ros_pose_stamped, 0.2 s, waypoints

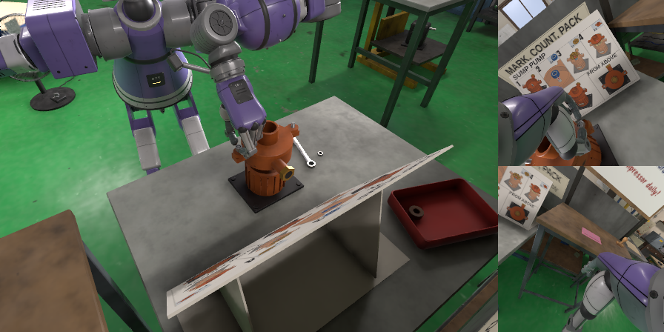R 419 -434 217, 0 0 -100, 100 0 0, 96, tips 15 -12 123, 21 106 124, 4 106 125, -13 107 122. L 536 105 145, -1 -1 -100, -98 -20 1, 9, tips 18 -30 106, 19 -63 108, 6 -45 63, -10 -43 56. Base. Camera 959 -34 550, -66 24 -71, 36 93 -2
right_pose: {position: {x: 0.4195, y: -0.4336, z: 0.2171}, orientation: {x: 0.707, y: 0.707, z: -0.001, w: 0.001}}
right_gripper: {position: 0.0960}
right_thumb: {thumb_x: 0.0149, thumb_y: -0.0120, thumb_z: 0.1231}
right_index: {index_x: 0.0211, index_y: 0.1056, index_z: 0.1242}
right_middle: {middle_x: 0.0039, middle_y: 0.1063, middle_z: 0.1253}
right_ring: {ring_x: -0.0126, ring_y: 0.1067, ring_z: 0.1216}
left_pose: {position: {x: 0.5356, y: 0.1051, z: 0.1447}, orientation: {x: 0.774, y: -0.633, z: 0.001, w: 0.006}}
left_gripper: {position: 0.0093}
left_thumb: {thumb_x: 0.0177, thumb_y: -0.0295, thumb_z: 0.1065}
left_index: {index_x: 0.0186, index_y: -0.0631, index_z: 0.1081}
left_middle: {middle_x: 0.0063, middle_y: -0.0445, middle_z: 0.0630}
left_ring: {ring_x: -0.0102, ring_y: -0.0432, ring_z: 0.0557}
base: {forward: 0.0000, left: 0.0000, turn_left: 0.000}

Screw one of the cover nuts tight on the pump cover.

right_pose: {position: {x: 0.4195, y: -0.4338, z: 0.2169}, orientation: {x: 0.707, y: 0.707, z: 0.000, w: 0.000}}
left_pose: {position: {x: 0.5348, y: 0.1050, z: 0.1446}, orientation: {x: 0.908, y: -0.419, z: -0.001, w: 0.001}}
left_gripper: {position: 0.0018}
left_thumb: {thumb_x: 0.0177, thumb_y: -0.0341, thumb_z: 0.1069}
left_index: {index_x: 0.0186, index_y: -0.0588, index_z: 0.1081}
left_middle: {middle_x: 0.0063, middle_y: -0.0435, middle_z: 0.0741}
left_ring: {ring_x: -0.0102, ring_y: -0.0402, ring_z: 0.0657}
base: {forward: -0.0001, left: 0.0000, turn_left: 0.000}
